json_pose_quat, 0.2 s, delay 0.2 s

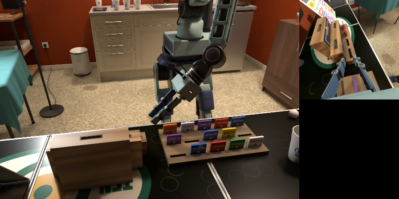R 502 -282 156, -2 -69 -73, -100 3 0, 30. Base. Camera 1135 -416 596, -85 15 -50, 18 98 -2
{"arm": {"position": [0.502, -0.282, 0.156], "rotation": [0.266, 0.647, -0.666, 0.258], "gripper": 0.030}, "base": [0.000, 0.000, 0.000]}

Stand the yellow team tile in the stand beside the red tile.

{"arm": {"position": [0.508, -0.181, 0.143], "rotation": [0.266, 0.647, -0.667, 0.258]}}
